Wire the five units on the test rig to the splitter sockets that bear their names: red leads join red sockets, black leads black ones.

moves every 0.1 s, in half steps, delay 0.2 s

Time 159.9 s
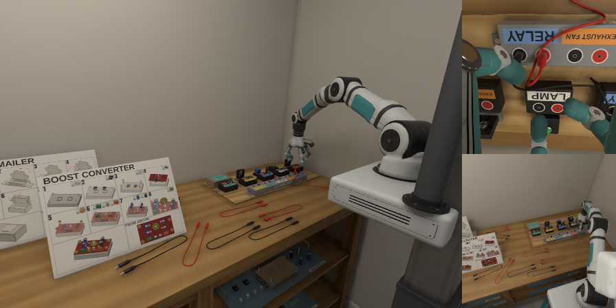C517 R602611606505600505405503530050t500467634i613463629m519527634r480527634l387463629e617506511

R555506465496456499500t500510499m494492499r506491499
R574510451496438499500t500509499m497495499r505494499
R589516444496428499500m497495500r503495500
R594520440496422499500t500502499m499499499r501499499
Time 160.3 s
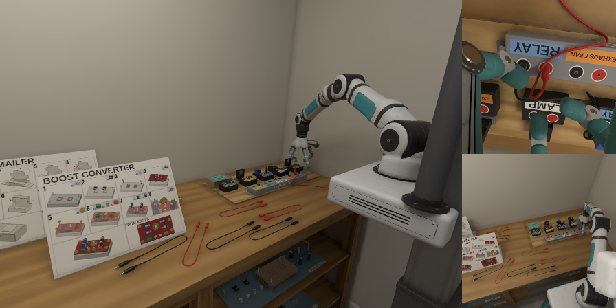C517 R608612602505600505401504512038t500474633i613463629m516522633r484522633l387463629e620502510

R596524440496420499500t500504498i498501502m497497498r502497498l502501502
R595526439496420499500t500500501i500501500m499499500r501499500l499500500
R592532439496422499500t500501500m499499500r501499500l500500501
R586540445496426499500t500505497i497501502m497495497r503495497l503501503
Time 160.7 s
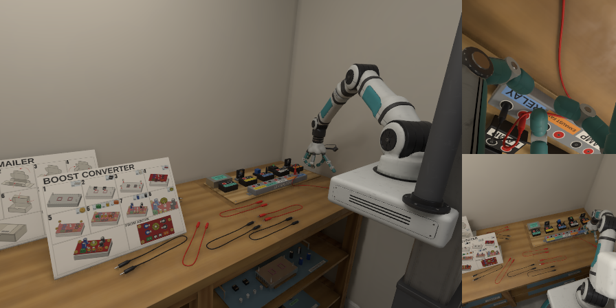C517 R628617590503600504410504458028t500479632i612463629m513518632r487518632l388463629e630493506

R572554455496438499500t500500501i501499499m499499500r501499500l501500500
R552564465497454501500t500503498i499500501m498497498r502497498l501500501
R529556479500474500500t500497502i502499498m501501502r499501502l496499496
R512538489500488500500l497499497
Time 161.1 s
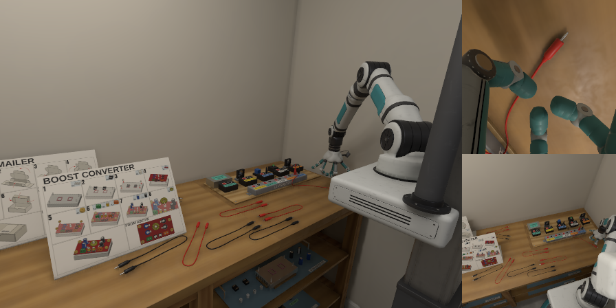C517 R646626579501600502443502418020t500483630i611464631m511515631r489515630l391464632e640492505

R503518495l496499497
Rl496499496
Rl497499497
hold
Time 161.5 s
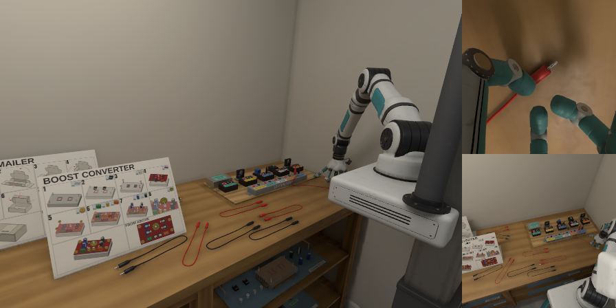C517 R650635576500600501455501411023t500480632i612463629m512516632r489515632l390464632e643497508

hold
hold
R499496497
R498496496
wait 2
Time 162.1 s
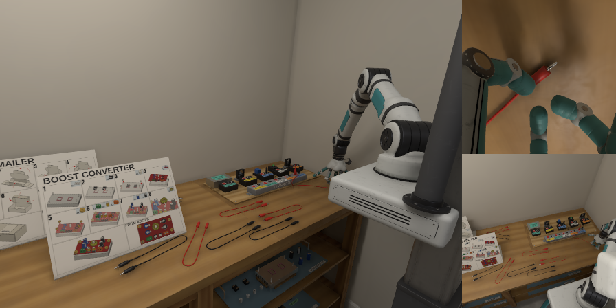C517 R651635576501600501454501411023t500480632i613463629m512516632r488515632l387463629e643496508

hold
R500514500
R502532501
R502538501501502498500
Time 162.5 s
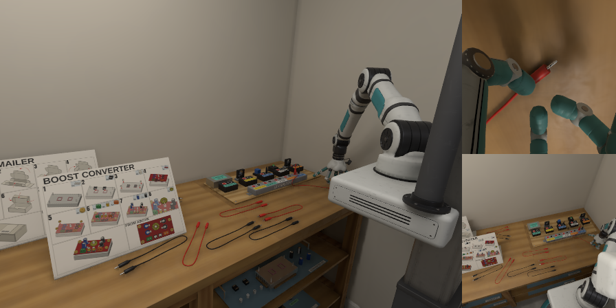C517 R650635576501600501454501411023t500480632i613463629m512516632r488515632l387463629e642496508

R502532501
R501520498
R501512496
hold
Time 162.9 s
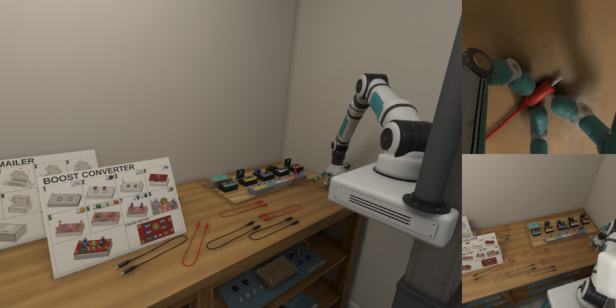C517 R651643577501600501453502411023t500480632i613463629m512516632r488515632l387463629e643502510

hold
Rt500502500m499499500r501499500
Rt500505500m497496500r503497500
hold
Rt500505500r503497500
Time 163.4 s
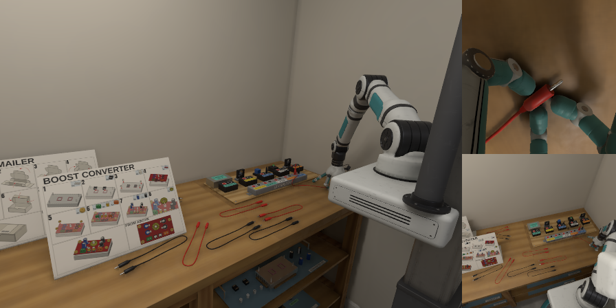C517 R651644576501600501454502411022t500481632i613463629m511515632r489515632l387463629e643503511

Rt500505500m497496500r503496500
Rt500505500
Rt500499500m497496500r499500500
R501500498t500502498i499500501m499499499r500499499l501501501
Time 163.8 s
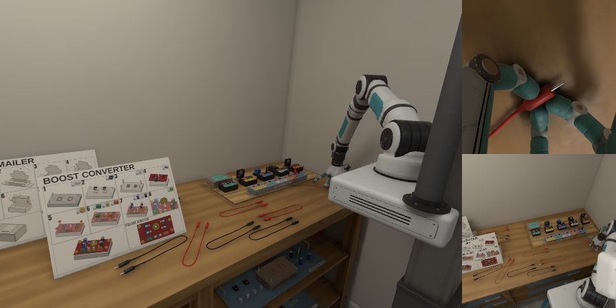C517 R651644577501600502454502411012t500487633i613463629m508511633r492512633l387463629e643503511

Ri497501503r501498498l505502504
Rt500504498i496502504l506502505
Ri495502505l506502505
Ri494502505
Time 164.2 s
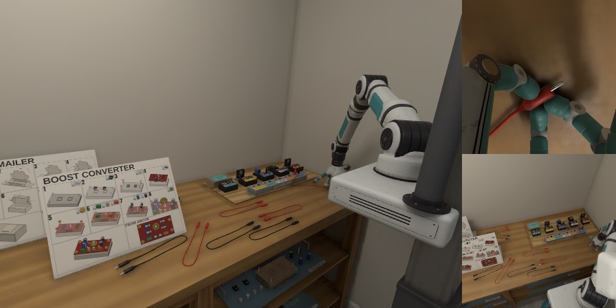C517 R651644577501600502454502411011t500487633i611464630m507511632r492512632l390464631e643503511

Ri494502504m500498499l504501503
Ri497501502l505501504
R499496497i496501503
R499490497
R499474497
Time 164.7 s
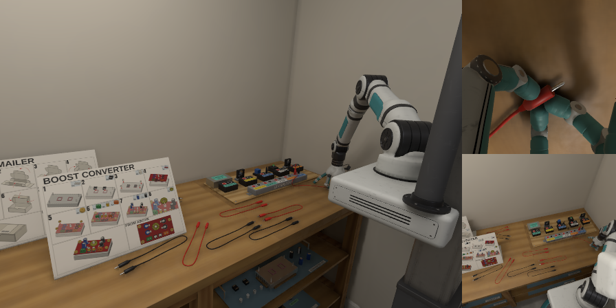C517 R651644577501600502454502411011t500487633i606466635m508511632r492512632l393466634e643503511

R499454497
R491428499
R478410500
R458404501503502499500
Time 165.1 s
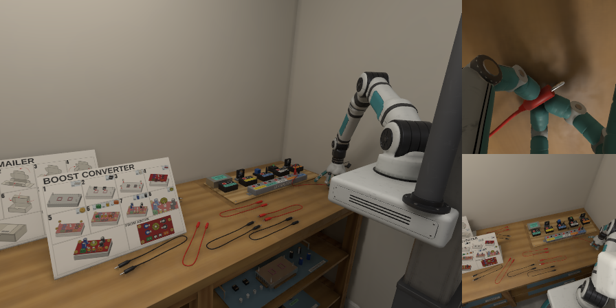C517 R651639577501600502454502411011t500487633i603467638m508511632r492512632l397466637e643499509

R438408502503504499500
R424418502503504499500
R413428504506504499500
R403448504506506499500
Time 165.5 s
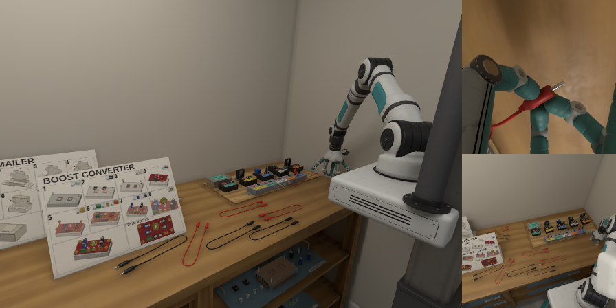C517 R642620577502600503452504412011t500487633i602467638m508511632r492512632l397466637e637486502

R396470504506506499500
R393500505506504499500
R395524506507504500500
R397544505507506500500
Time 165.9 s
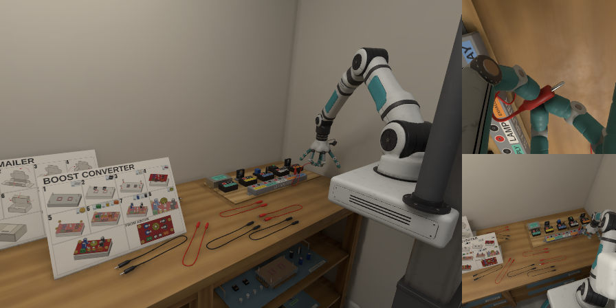C517 R622609578503600507449508414011t500487633i602467638m508511632r492512632l397466637e627480497

R407554505506506499500
R427564501506504499500
R448568501
R474558499
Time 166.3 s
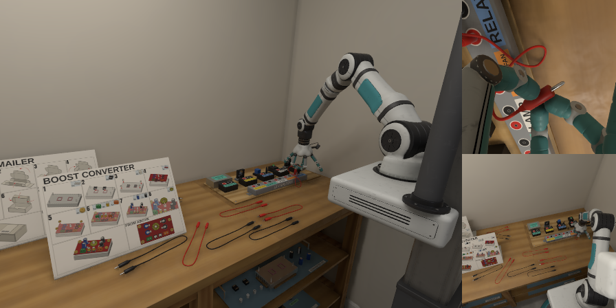C517 R600617580505599511446512417011t500487633i602467638m508511632r492512632l397466637e616486500

R493544500
R500532500502500501500
R501526498
R501522498
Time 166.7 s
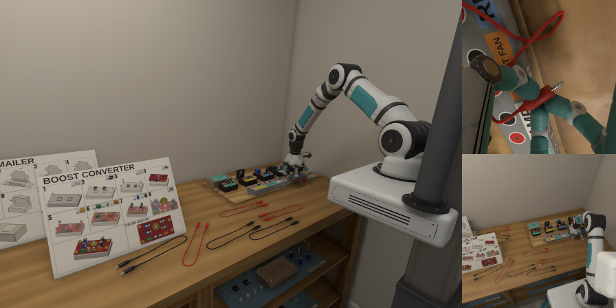C517 R593630580505599513445514417011t500487633i602467638m508511632r492512632l397466637e611495504

R502518497
R502514497
R502518494
R504524493
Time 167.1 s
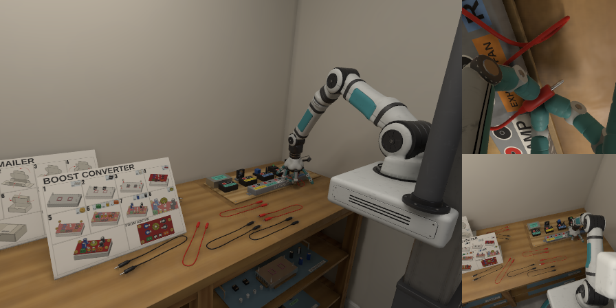C517 R593635580505599514445514417011t500487633i602467638m508511633r493511632l397466637e610498505

R507526490
R510522490
R506504495
R506466495
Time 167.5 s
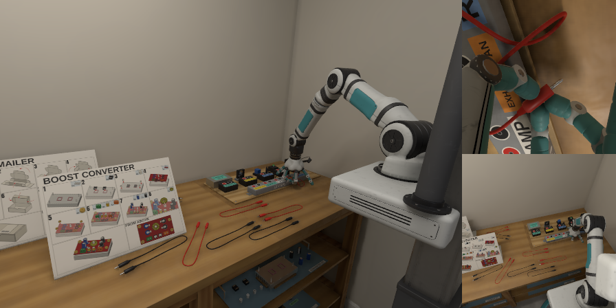C517 R593637579503599514445513417010t500487633i602467638m508511633r494511630l397466637e611499506

R504440493501504498500
R495424511500514500500
R479422534502528501500
R461436565503546502500
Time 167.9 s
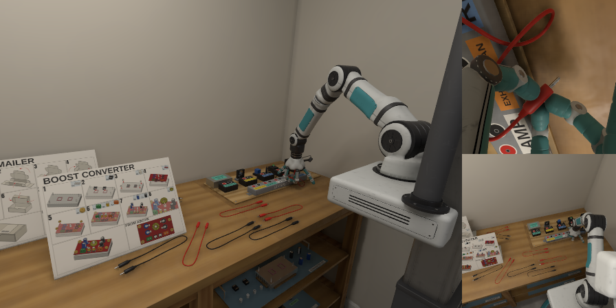C517 R594632578505599514444514418011t500487633i602467638m508511633r493512632l397466637e611494504

R447454585505560503500
R445476588505562503500
R452494578505556503500
R466530554505540503500
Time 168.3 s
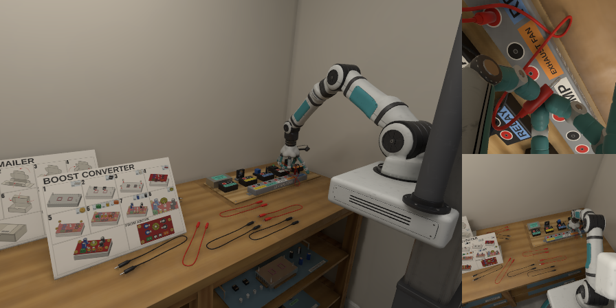C517 R586619591507599514422514440011t500487633i602467638m508511633r493512632l397466637e608497504

R481560531505522503500
R495564511503508502500
R501548503502502501500
R501534498
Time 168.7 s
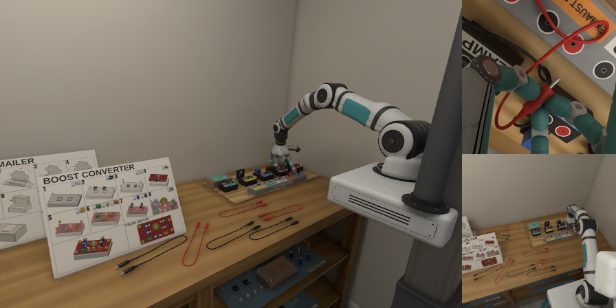C517 R578625603510599514407514467011t500487633i602467638m508511633r493512632l397466637e604514510

R502526494
R503512488
R506500485
R508492481
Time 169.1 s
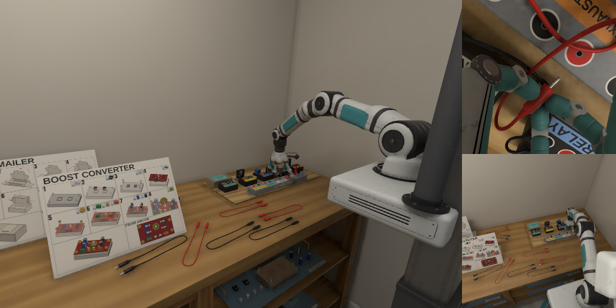C517 R578633603510599514406514468011t500487633i602467638m508511633r493512632l397466637e603520512

R509490480
R507488483
R506488485
R504482491
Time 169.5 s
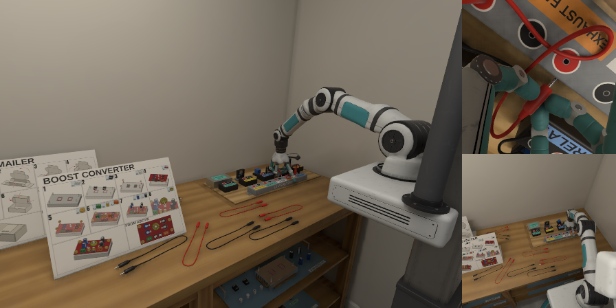C517 R579633600509599514406514468011t500487633i602467638m508511633r493511632l397466637e604516511

R503476495
R501466498
R498458499500498500500
R490440500499490502500
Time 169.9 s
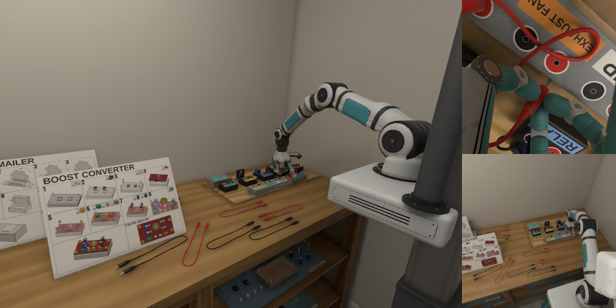C517 R580630598509599514406514468010t500488632i602467638m508510632r492511632l397466637e604511509

R477428501496476502500
R456436504494454505500
R437452508493434510500
R426466510494420513500
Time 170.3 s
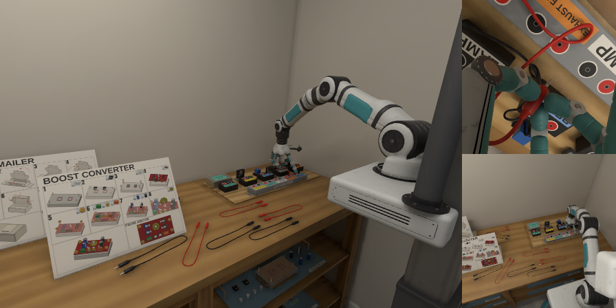C517 R578618599507599514409513460010t500488632i602467638m508510632r492511632l397466637e605505507

R421472509495416514500
R424480509500418514500
R429490508504424515500
R446508505505440513500
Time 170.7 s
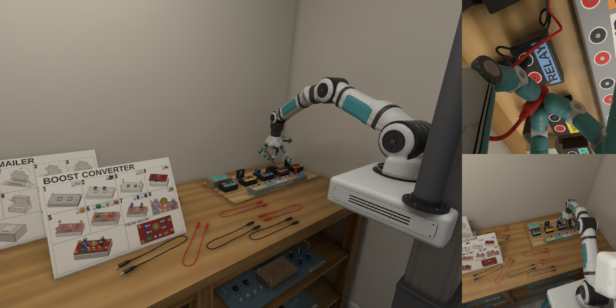C517 R562610600493599509443504418010t500488632i602467638m508510632r492511632l397466637e602508507

R466526501503460509500
R486542500501482506500
R497550501
R503552499502500501500
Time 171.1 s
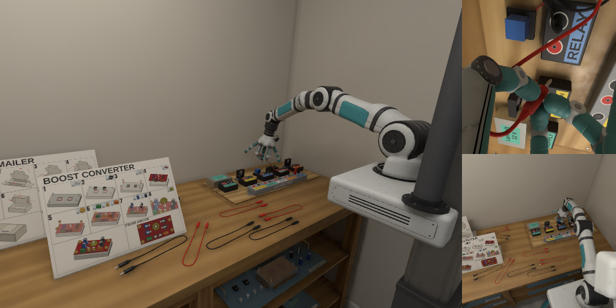C517 R549612602481598506484503401010t500488632i602467638m508510632r492511632l397466637e600517509

R504550498
R502536497
R501522498
R501510498
